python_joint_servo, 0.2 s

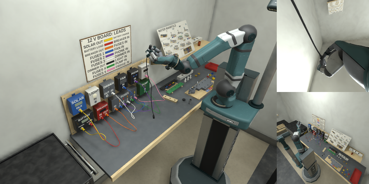R joints 37 -11 135 -64 -115, 431 -323 1550, 13 -77 62, 99 17 1, 3, tips 18 34 106, 18 58 107, 6 46 62. Torso joints 777. Base. Camera 1184 308 1951, -60 -56 -57, -68 73 0
arm.servo_j([0.641, -0.189, 2.350, -1.112, -2.010])
arm.gripper.move(0.003)
arm.move_thumb(0.018, 0.034, 0.106)
arm.move_index(0.018, 0.058, 0.107)
arm.move_middle(0.006, 0.046, 0.062)
torso.move(0.777)
base.move(0.000, 0.000, 0.000)

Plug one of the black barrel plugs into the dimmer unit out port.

arm.servo_j([0.645, -0.194, 2.353, -1.111, -2.007])
arm.gripper.move(0.000)
arm.move_thumb(0.018, 0.040, 0.104)
arm.move_index(0.019, 0.051, 0.103)
arm.move_middle(0.007, 0.046, 0.062)
base.move(0.053, 0.000, 0.000)
